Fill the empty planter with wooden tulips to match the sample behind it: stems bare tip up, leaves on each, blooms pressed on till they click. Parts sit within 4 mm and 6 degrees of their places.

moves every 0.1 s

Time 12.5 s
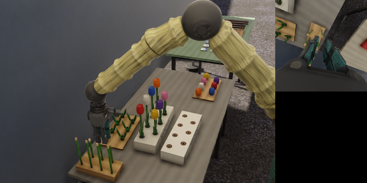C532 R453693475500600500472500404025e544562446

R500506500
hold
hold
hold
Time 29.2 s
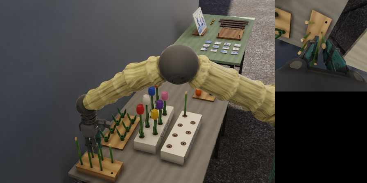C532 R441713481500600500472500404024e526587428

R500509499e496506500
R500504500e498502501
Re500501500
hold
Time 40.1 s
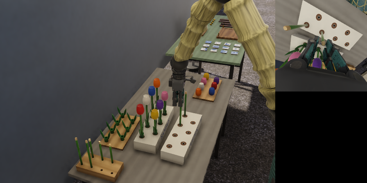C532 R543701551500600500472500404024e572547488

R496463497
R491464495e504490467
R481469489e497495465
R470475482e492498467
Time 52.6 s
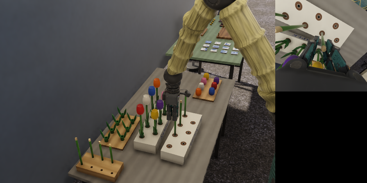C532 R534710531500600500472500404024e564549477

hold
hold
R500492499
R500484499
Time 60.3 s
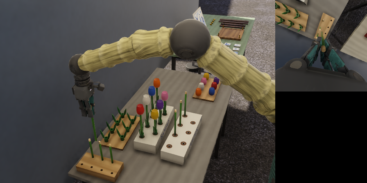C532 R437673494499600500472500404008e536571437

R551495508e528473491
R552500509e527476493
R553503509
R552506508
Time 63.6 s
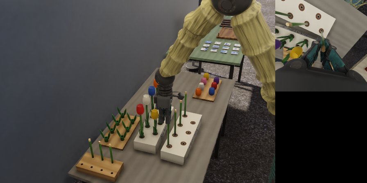C532 R523699509500600500472500404008e565546451

R505502502
R504503502
R502504501
R500505500
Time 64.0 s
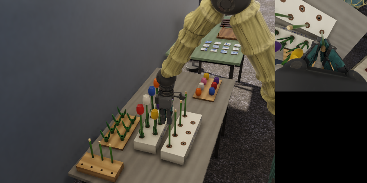C532 R524701510500600500472500404008e565546453

R500506500
R500506500
R500505499
R500505499
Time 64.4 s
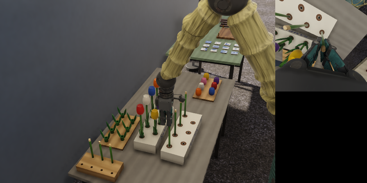C532 R524703510500600500472500404008e564547454

R500505500
R500505500
R500505500
R501505500
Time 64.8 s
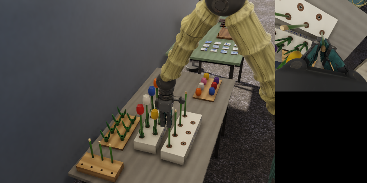C532 R524706510500600500472500404008e562548456

R501505499
R500506499
R500506500
R500505500
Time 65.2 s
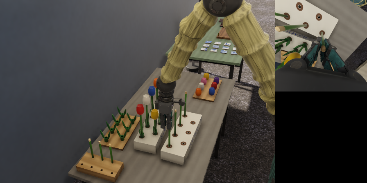C532 R524709511500600500472500404008e561549458

R500505499
R500505499
R500504500
hold
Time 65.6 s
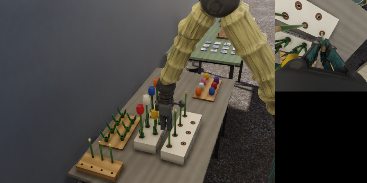C532 R524711510500600500472500404008e560550460

hold
hold
R500499499501500500516
hold
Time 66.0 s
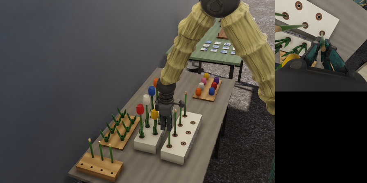C532 R524710510500600501472501404018e560550460

R501500499500500500500
R501500500
hold
hold
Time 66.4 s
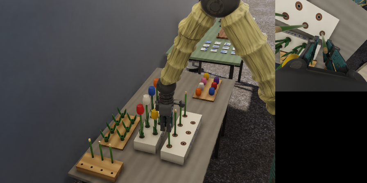C532 R524711510500600500472500404024e560550460

hold
hold
hold
hold
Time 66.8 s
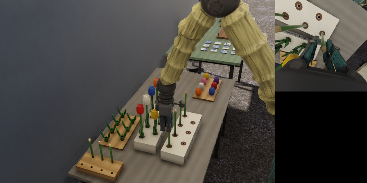C532 R524711510500600500472500404024e560550460

R500491499
R500482499e509493486
R500472499e514490479
R500467499e518488476
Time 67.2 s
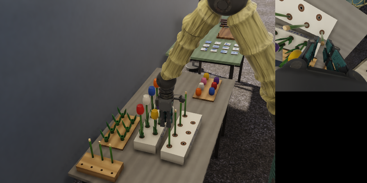C532 R524702510500600500472500404024e563547454

R496464499e518489474
R490467497500501500500e513493475
R477475494e502500477
R466485491500502500500e491508480
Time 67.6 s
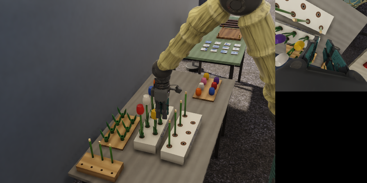C532 R517689508500600501471500404024e569544444

R455494489500502500500e481514483
R448500487500502500500e475517486
R446504485500502500500e472520489
R446506485e472521491
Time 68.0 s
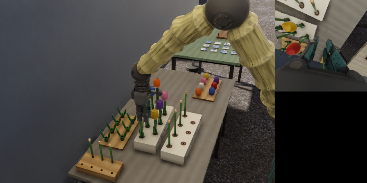C532 R498689504501600501468501405024e558551437

R447508486500502501500e471523493
R447510486500502501500e471524494
R449513487500502501500e472526496
R451514487500502501500e473526497
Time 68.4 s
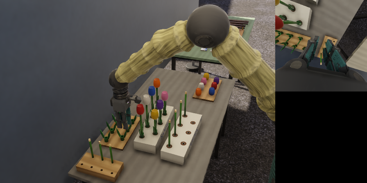C532 R473694497501600501465501406024e546562433

R456515489500502501500e475525499
R462516490e478523500
R469518492499501501500e481522501
R475519494e483519502
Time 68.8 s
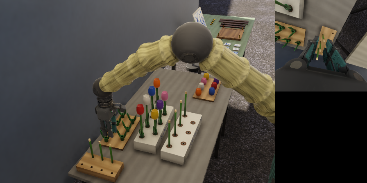C532 R458700493501600500463501407024e535573433

R484521496500501501500
R491522498
R496519499500501501500
R499513500
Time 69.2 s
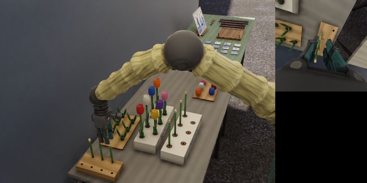C532 R453710492500600500462500408024e530579434

R500506500
hold
hold
R501500500
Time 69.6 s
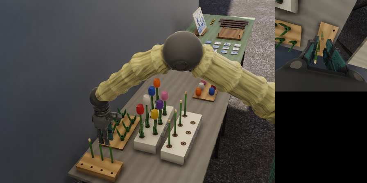C532 R453711492500600500462500408024e529580435

hold
hold
hold
R500506499
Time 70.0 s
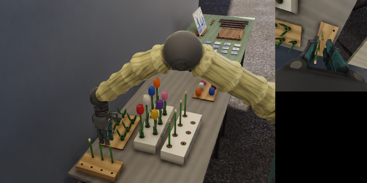C532 R453711492500600500462500408024e529580435

R501513499
R501521499
R500526500
R500526500
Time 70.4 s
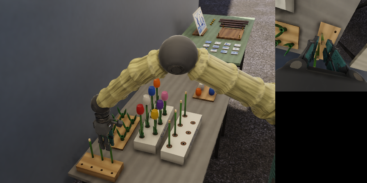C532 R453719492500600500462500408024e526584436

R501522500e492513501
R500515499
R500509499
R500504500
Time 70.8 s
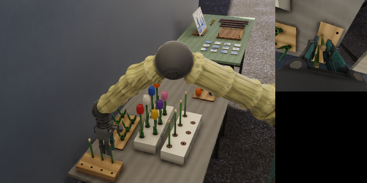C532 R453726492500600500462500408024e524588437

hold
hold
R501499499500500500475
hold
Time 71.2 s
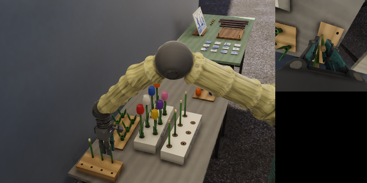C532 R453727492500600500462500408011e524588437

hold
hold
hold
hold
R500492500
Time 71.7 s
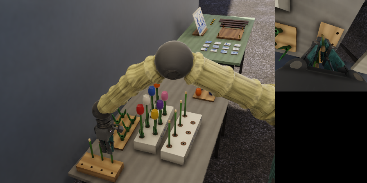C532 R453727492500600500462500408008e524588437

R500484500
R500474499
R501467500
R504457502e517478491
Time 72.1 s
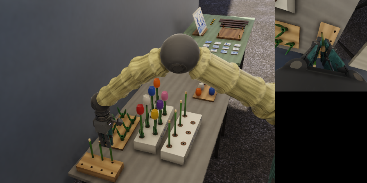C532 R453714492500600500462500408008e528583436

R509451505
R515450508
R522453512
R528458517e525472499
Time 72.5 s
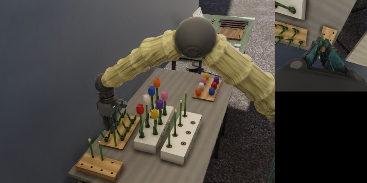C532 R461693496499600500462500408008e538570434

R532463519
R536468521
R540472523
R542477525
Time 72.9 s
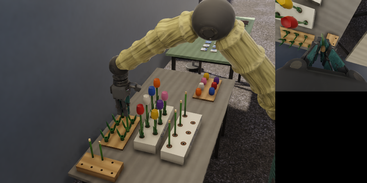C532 R477680506499600500462500408008e550558436

R543481526e524480508
R544484526e523483508
R545486526e523483510
R545488527e522483512
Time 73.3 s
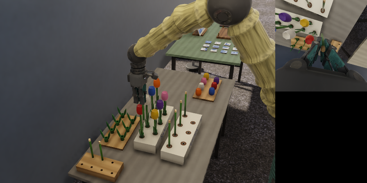C532 R497673517499600500462500408008e561549441

R546491527e522484514
R546493527e522486515
R546493527e522487515
R546493527e521487515
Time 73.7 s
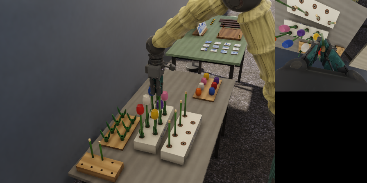C532 R517670529499600500462499408008e571542447

R546495527e521488516
R546496527e520490517
R546498528e520491518
R544500527e518492519
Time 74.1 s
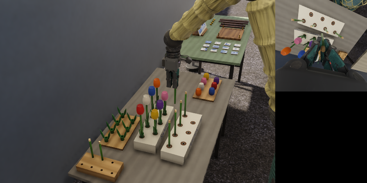C532 R537668540499600500462499408008e581537456

R541502524e508497512
R536504521e498501506
R531507518e490504504
R525510516e486506504
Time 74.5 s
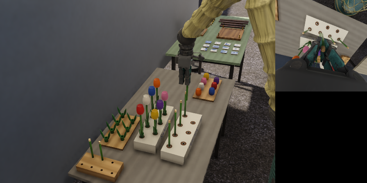C532 R552671549499600500462499408008e583537460

R520513513e490505509
R514519509e494504515
R509526505e494505520
R504537502e490508527
